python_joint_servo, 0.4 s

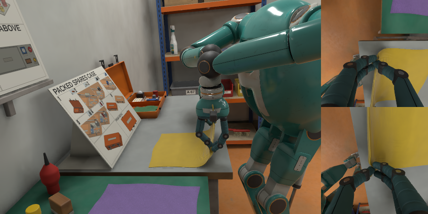R joints 86 5 -67 88 68 -99 113, 340 147 66, 2 -1 -100, 95 -30 3, 0, tips 0 -8 145, 12 3 147, -12 5 147. L joints 61 85 -59 117 -95 77 29, 395 335 63, 0 0 -100, 95 -32 0, 0, tips 0 5 144, 12 -3 146, -12 -4 146. Torso joints 465. Base. Camera 601 974 400, -9 -95 -30, -99 13 -9
right.servo_j([1.495, 0.079, -1.162, 1.531, 1.179, -1.730, 1.979])
right.gripper.move(0.000)
right.move_thumb(0.000, -0.008, 0.145)
right.move_index(0.012, 0.003, 0.147)
right.move_middle(-0.012, 0.005, 0.147)
left.servo_j([1.064, 1.475, -1.023, 2.044, -1.665, 1.350, 0.510])
left.gripper.move(0.000)
left.move_thumb(0.000, 0.005, 0.144)
left.move_index(0.012, -0.003, 0.146)
left.move_middle(-0.012, -0.004, 0.146)
torso.move(0.465)
base.move(0.000, 0.000, 0.000)

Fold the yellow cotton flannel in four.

right.servo_j([1.501, 0.090, -1.154, 1.512, 1.185, -1.729, 1.952])
right.move_thumb(0.000, 0.022, 0.126)
right.move_index(0.012, -0.022, 0.132)
right.move_middle(-0.012, -0.019, 0.133)
left.servo_j([1.085, 1.450, -1.020, 2.008, -1.660, 1.374, 0.498])
left.move_thumb(0.000, -0.022, 0.126)
left.move_index(0.012, 0.018, 0.133)
left.move_middle(-0.012, 0.019, 0.133)
